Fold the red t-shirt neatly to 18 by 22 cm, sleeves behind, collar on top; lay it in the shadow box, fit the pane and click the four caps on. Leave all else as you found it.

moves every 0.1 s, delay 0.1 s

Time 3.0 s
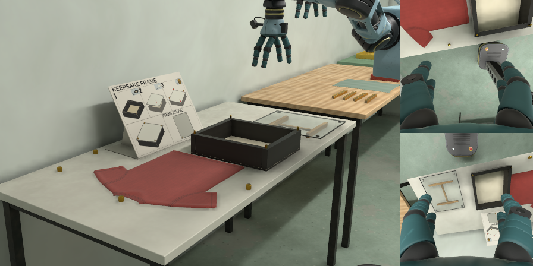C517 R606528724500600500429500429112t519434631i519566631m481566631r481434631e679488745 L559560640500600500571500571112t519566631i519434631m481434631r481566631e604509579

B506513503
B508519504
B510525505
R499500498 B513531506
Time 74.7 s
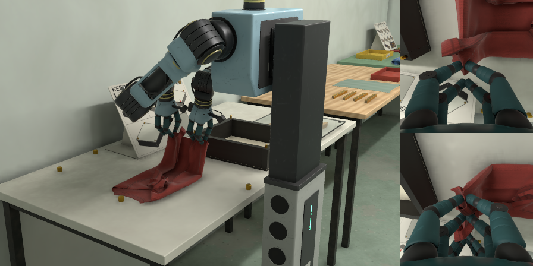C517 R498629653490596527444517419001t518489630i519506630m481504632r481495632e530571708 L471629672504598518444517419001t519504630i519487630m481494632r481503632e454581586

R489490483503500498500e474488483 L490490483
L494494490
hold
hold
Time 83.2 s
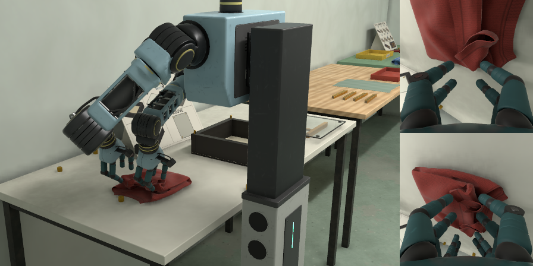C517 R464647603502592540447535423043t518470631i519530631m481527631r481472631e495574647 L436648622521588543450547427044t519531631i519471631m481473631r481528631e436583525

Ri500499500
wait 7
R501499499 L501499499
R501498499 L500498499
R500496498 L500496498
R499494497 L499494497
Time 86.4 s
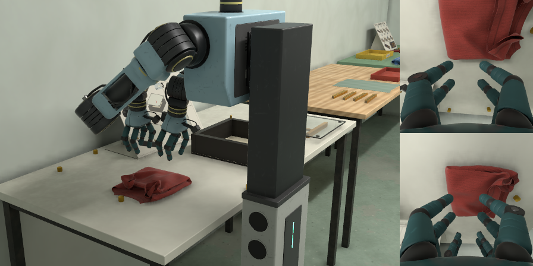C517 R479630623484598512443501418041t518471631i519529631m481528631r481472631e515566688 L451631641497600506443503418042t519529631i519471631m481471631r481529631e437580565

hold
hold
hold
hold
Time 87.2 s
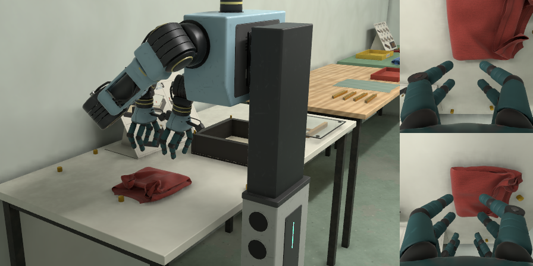C517 R480630625483598511443500418041t518471631i519529631m481528631r481472631e516566689 L453631643496600503443500418042t519529631i519471631m481471631r481529631e438580567

hold
R504506503499500501500t500505500i500495500m500495500r500505500 L502507504499500501500t500495500i500505500m500505500r500495500
R507513507498500502500 L503515508498500501500
R510520510498500504500t500501500i500499500m500499500r500502500 L505520512496500502500i500505500
R511522512498500504500t500506498i500491498m500490497r500510497 L506522514496500502500t500494498i500511497m500511497r500489497
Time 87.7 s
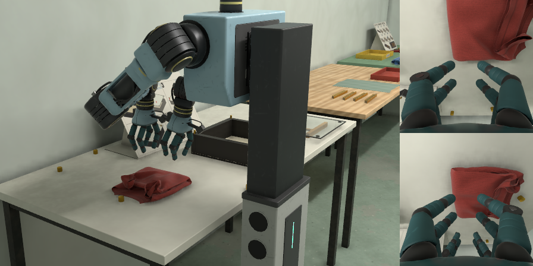C517 R482633626481598510443498418034t518475631i519525631m481525631r481475631e520567690 L454635645495600501443498418034t519525631i519475631m481475631r481525631e440580570

R511523512498500504500t500501500i500499500m500499500r500501500 L506522515496500502500t499500500i500501500m500501500r500499500
R511523511498500504500 L506523514496500502500t500500501
R510524509498500504500i500502501 L505523513497500502500
R509524508498500504500 L504524511497500502500
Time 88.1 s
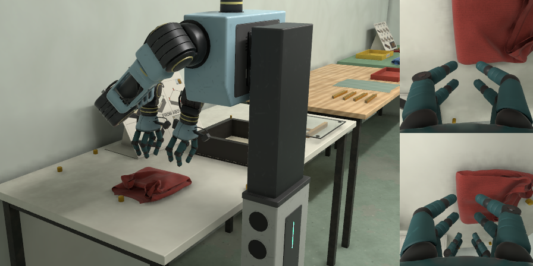C517 R485641630477597508443493418031t518476631i519523631m481523631r481477631e526568693 L455642650493600496444493418031t519524631i519477631m481477631r481523631e445580577

R508525506498500503500e514503504 L503525508498500502500
R507526504498500502500 L502526506
R504526502 L501527503
R502526500 L500526501500501501500
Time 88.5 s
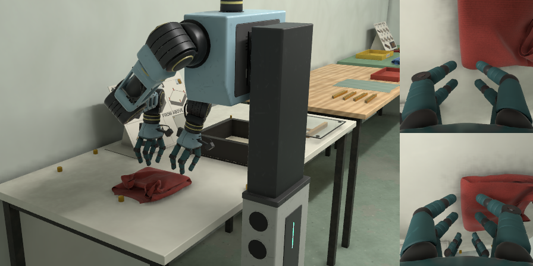C517 R487649632474597506443490418031t518476631i519524631m481523631r481477631e530570694 L456650652492599493444490418031t519523631i519476631m481476631r481523631e450581581

R501518499 L500518499
hold
R501504499 L501503499
L501501499
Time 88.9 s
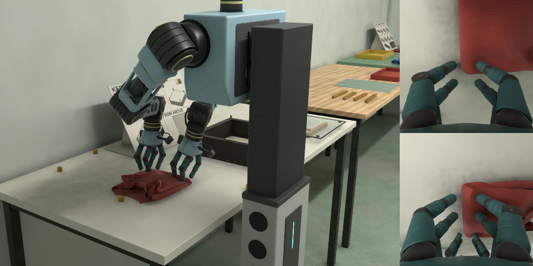C517 R487654632474596506444490418031t518476631i519524631m481523631r481477631e531572693 L456655653491599493443489418031t519523631i519476631m481476631r481523631e452581582

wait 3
Lt500501499
hold
R499499498 L500499498
hold
hold
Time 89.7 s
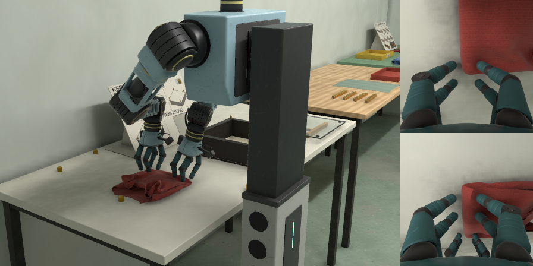C517 R487654632474596506444490418031t518476631i519524631m481523631r481477631e531572693 L456655653491599494443489418032t519524630i519476631m481476631r481523631e453581582

Lt500500501
R500500499
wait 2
R500501499 L500500499t500499500
R501502499 L500502499
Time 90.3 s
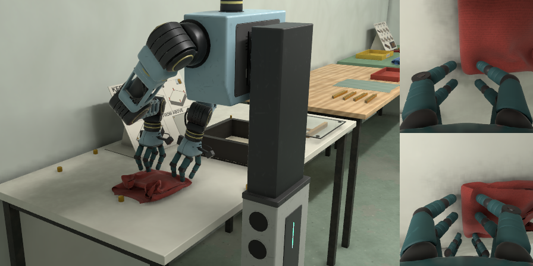C517 R486654632474596506444490418031t518476631i519524631m481523631r481477631e530572692 L456655652491599493443489418032t519524631i519476631m481476631r481523631e452581582

R501503498 L500504499
L500505499
L500505499
L500504499
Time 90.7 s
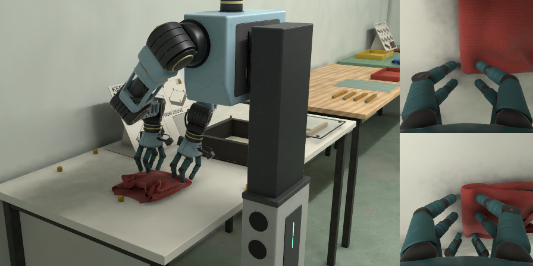C517 R487655632474596506444490418031t518476631i519524631m481523631r481477631e530572692 L456656652491599493443489418031t519523631i519476631m481476631r481523631e453581583

R500501499
Lt499501500
hold
R500501499
Ri500501500
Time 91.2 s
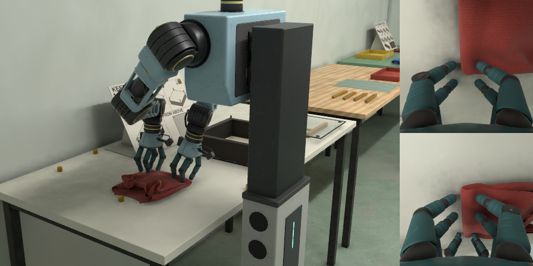C517 R487655632474596506444490418031t518476631i519523631m481523631r481477631e530573692 L456657652491599493443489419031t518524631i519476631m481476631r481523631e453581583

R500502499
hold
Lt501500500
Ri500501501
Lt501500501
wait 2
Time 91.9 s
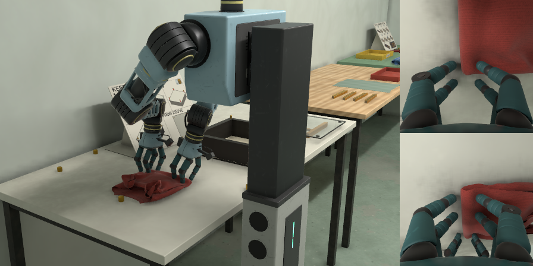C517 R487655631474596505444489418031t518476631i519523631m481523631r481477631e530573692 L456657652491599493443489419031t519523631i519476631m481476631r481523631e453581583

Lt500501501
Rt500505500i500495500m500495500r500505500 L499501498t500495500i500505500m500505500r500495500
R499501498 L499502497
R498501497t500505500i500495500m500495500r500505500 L498502496t500495500i500505500r500495500
R498501496t500505500i500495500m500495500r500505500 L498502496t500499500i500505500m500505500r500495500
R498501497t500505500i500495500m500495500r500505500 L498501496i500505500m500504500r500495500
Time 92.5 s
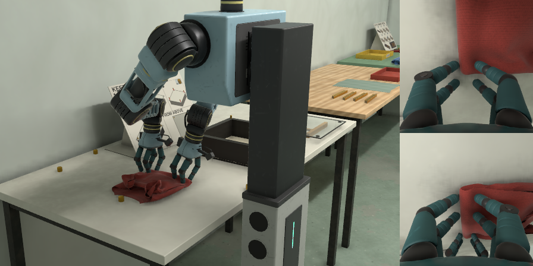C517 R486655631474596505444489418022t518481631i519520631m481519631r481482631e530573692 L455657652491599493443489419023t519520631i519481631m481481631r481519631e453582582

R498501497t500505500i500495500m500495500r500505500 L498502496t500501500i500505500m500504500r500495500
R498501497t500505500i500495500m500495500r500505500 L498502495i500505500m500505500r500495500
R498501496t500506500i500495500m500495500r500505500 L497501495i500505500r500495500
R498502496t500506500i500495500m500495500r500506500 L497501494i500506500m500504500r500495500
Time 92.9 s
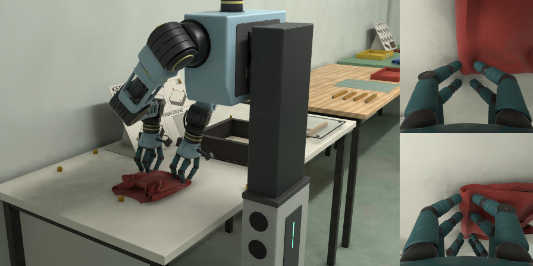C517 R486655630474597505444489418014t518486632i519516631m481513631r481487631e529573691 L455657651491599493443489419017t519519630i519486631m481486631r481513631e452582581

R498502496t500507499i500499500m500495500r500506500 L497502495i500506500m500505500r500495500
R498502497t500501499m500494500r500506500 L498502496i500507499r500495500
Rt500500499m500494499r500506499 Li500507499m500505500r500495500
Rm500493499r500507499 Li500508499m500505500r500495500
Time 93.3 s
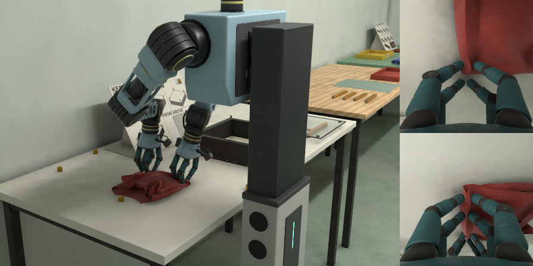C517 R485655629474597505444490418010t518489631i519515631m481510632r481491632e528574690 L455657650491599493443489419014t519520631i519489632m481491631r481507631e451582580

R499501498m500492499r500508499 Lm500505500r500495500
Rt500506498i500491497m500489495r500512495 Li500508499m500506500r500494500
Rt500518491i500474487m500472482r500529482 Li500508498m500507499r500494499
Rt500528483i500461473m500459466r500542465 Li500505498m500504498r500495498
